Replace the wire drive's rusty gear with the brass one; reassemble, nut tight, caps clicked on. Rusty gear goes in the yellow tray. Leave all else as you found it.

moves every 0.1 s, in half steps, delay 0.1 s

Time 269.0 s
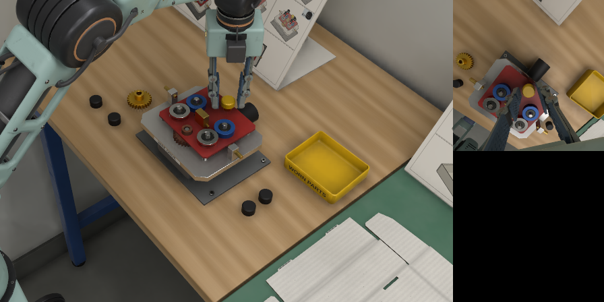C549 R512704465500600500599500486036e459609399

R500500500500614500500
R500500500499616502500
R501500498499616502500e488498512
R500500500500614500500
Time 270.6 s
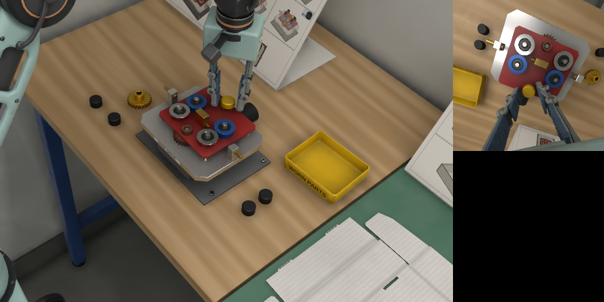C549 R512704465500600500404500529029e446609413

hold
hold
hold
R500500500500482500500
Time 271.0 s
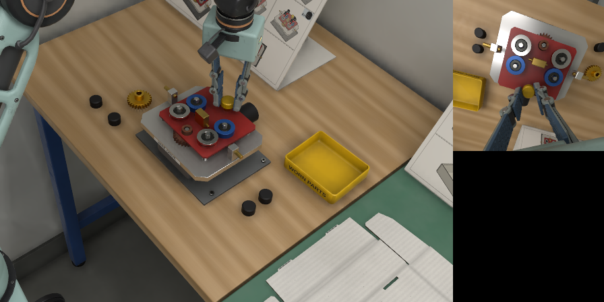C549 R512704465500600500404500529026e446609413

R500500500500436500500
R500500500498400499500
R500500500498386499500
R500500500501386498500
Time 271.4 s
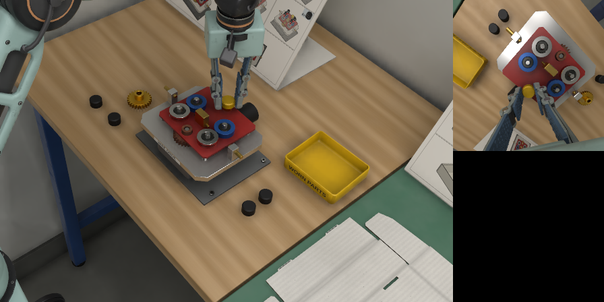C549 R512704465500600500406500465026e448608411

R500500500501386498500
R498500499501384498500e519498476
R498500499501384498500
R498500499501384498500
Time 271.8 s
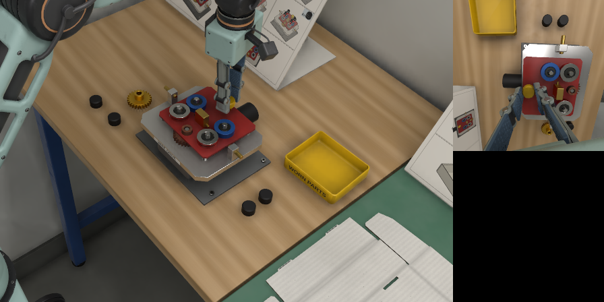C549 R512704465500600499466499406026e452608406

R498500499501386498500
R498500499500384500500
R499498497500384500500
R499498497500384500500
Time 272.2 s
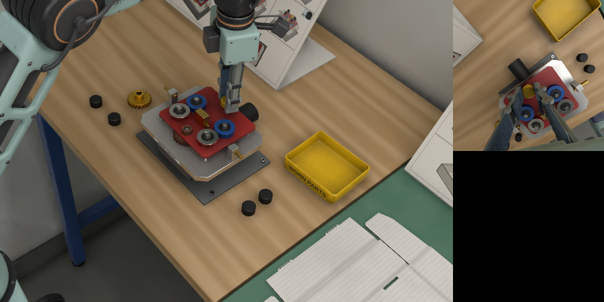C549 R512704465500600500551500414026e456609403

R499498497500386500500
R499498497500384500500
R499498497501386498500
R499498497501386498500
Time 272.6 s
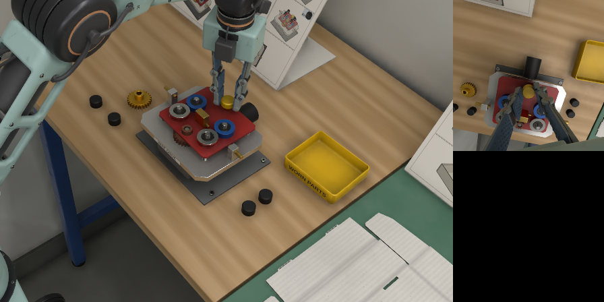C549 R512704465500600500599500484026e459609399

R499498497499386497500
R499498497499384497500
R499498497499384497500
R499498497501384498500
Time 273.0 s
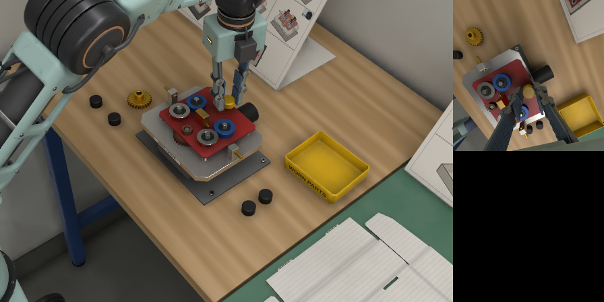C549 R512704465499600500576501564026e464611396

R500498496502382496500e522508475
R499498497502382496500
R499498497503384499500
R499498497503402499500
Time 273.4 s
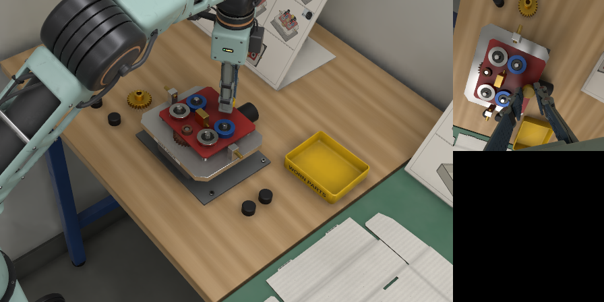C549 R512704465500600499499501600026e469614392

R499498497503448499500
R501498498502486501500
R501498498502498501500
hold
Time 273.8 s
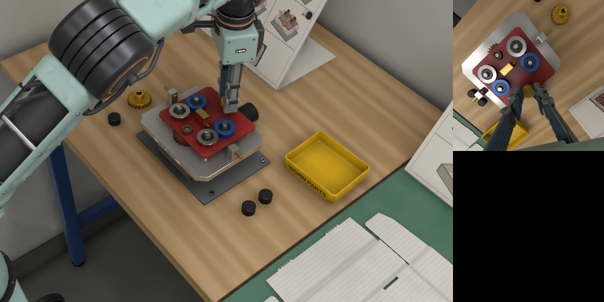C549 R512704465500600499475501597026e470615391

hold
R499498497502502501510
hold
hold
hold
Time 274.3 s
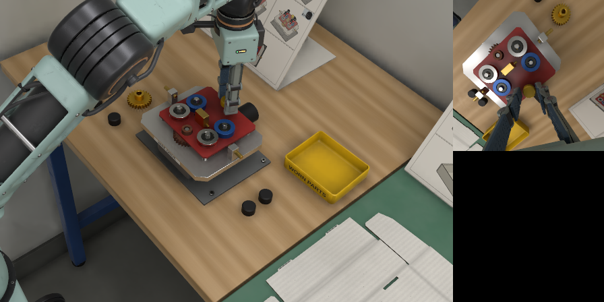C549 R512704464500600500476500597036e470614390

R499500502500518500500
R500500500500562500500
R500500500500600500500
R500502500499614502500
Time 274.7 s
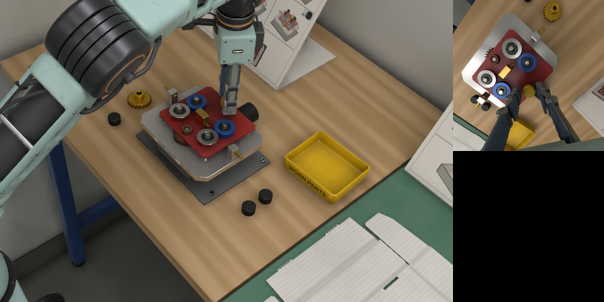C549 R512704465500600500507500600036e467613392

R500500500499616502500
R502500501499618502500
R499498502500614500500
R499500502500614500500
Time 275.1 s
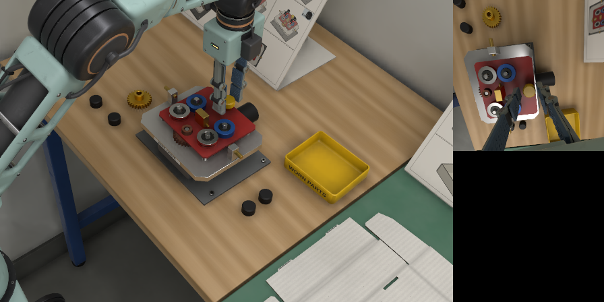C549 R512704465500600500581500559036e462610396

R500500500501616503500
R501500498501616503500
R500500500499616502500
R499500502499614502500e487496514
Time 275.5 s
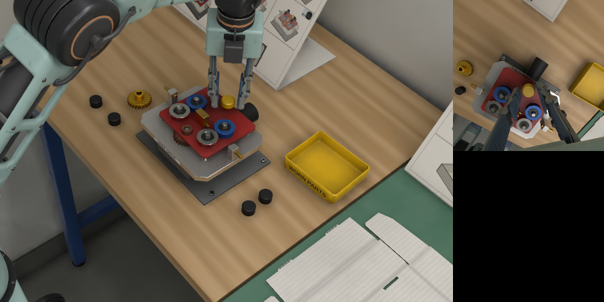C549 R512704465500600500597500475036e458609400

R500500500500614500500
R501500498500616500500
R499500502500616500500
R502500501499614502500
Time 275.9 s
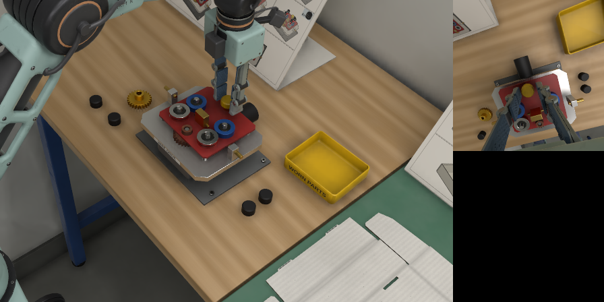C549 R512704465500600500543500410036e454608404

R500500500499614502500
R500500500500616500500
R500500500500614500500
R500500500502614501500
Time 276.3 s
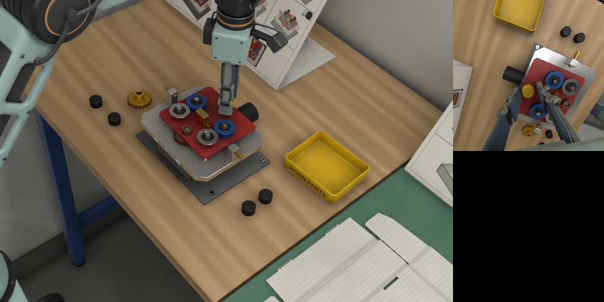C549 R512704465500600500459500409036e451608408

R500500500502616501500
R500500500500616500500
R500500500499614502500
R500500500499616502500
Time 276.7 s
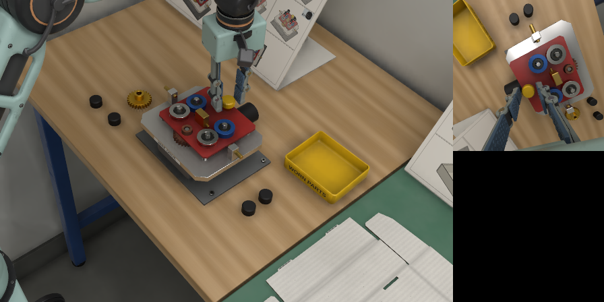C549 R512704465500600500404500473036e447608411

R500500500500598500480e492502509
R500500500500552500500
hold
hold
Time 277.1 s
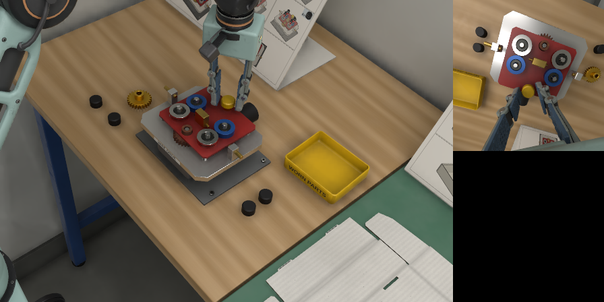C549 R512704465500600500404500529027e446609413

hold
hold
R500500500500482500500
R500500500501438498500
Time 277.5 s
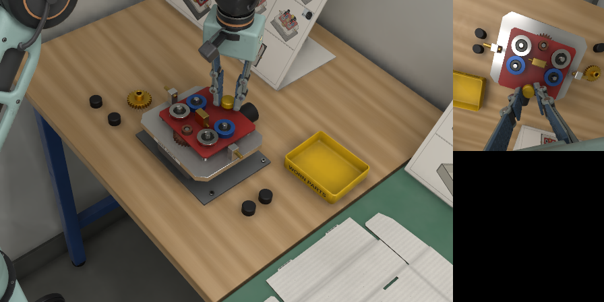C549 R512704465500600500404500527026e447609412

R500500500501400498500
R500500500501386498500
R500500500501384498500
R500500500501386498500
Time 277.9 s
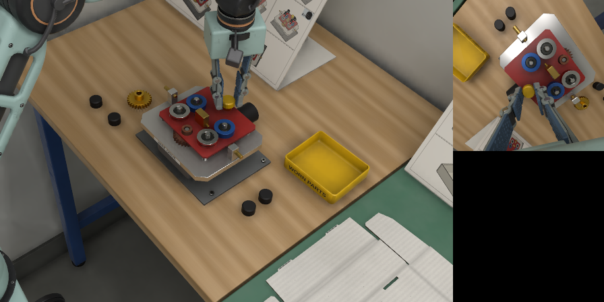C549 R512704465499600500410499456026e450608409

R498500499501386498500
R498500499501384498500
R498500499501382498500
R498500499501384498500
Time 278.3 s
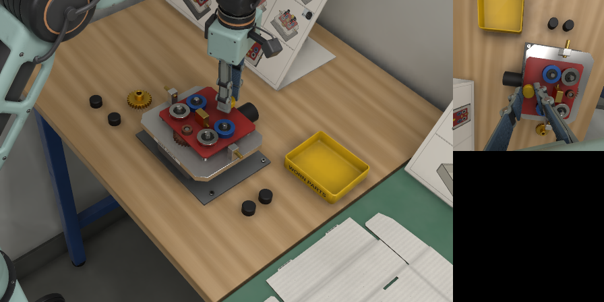C549 R512704465500600499477499403026e453609406

R496500498503386499500
R497500497502386501500
R497500497500384500500
R497500497500384500500
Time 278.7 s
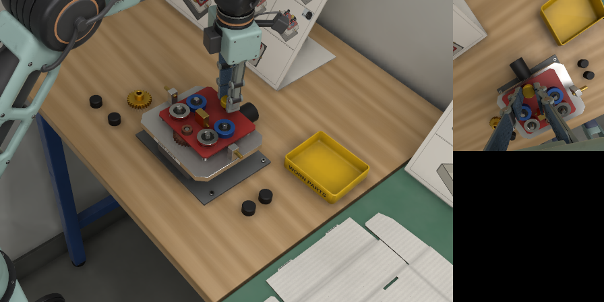C549 R512704465500600500559500420026e456609402

R497500497500384500500
R497500497500384500500
R499500497500386500500
R499500497499384497500
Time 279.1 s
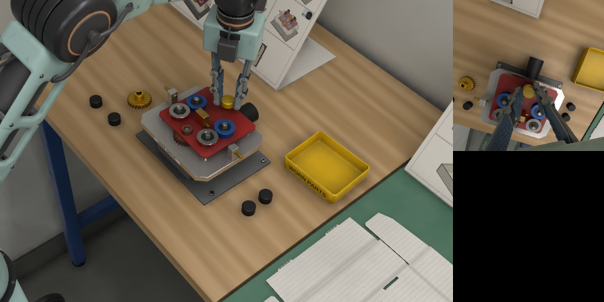C549 R512704465500600500600500494026e460610398

R500500496499384497500
R500500496501386498500e523508477
R500500496501386498500
R500500496501384498500
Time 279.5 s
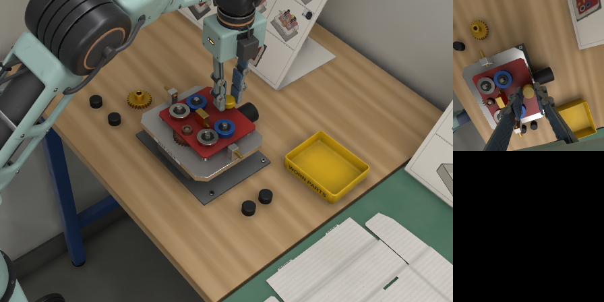C549 R512704465499600500568501573026e465612395

R500500496502384496500
R499500497502386496500
R499498497501404498500
R501498498502448501500
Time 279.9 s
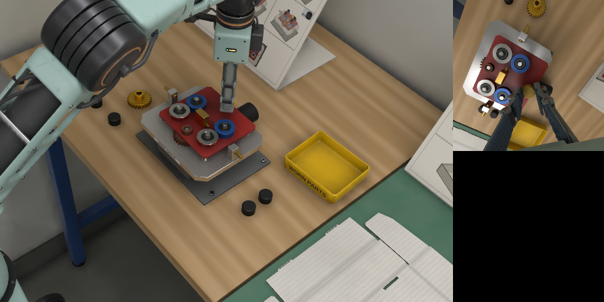C549 R512704465500600499489501599026e469614391

hold
hold
R501498498502500501510
hold
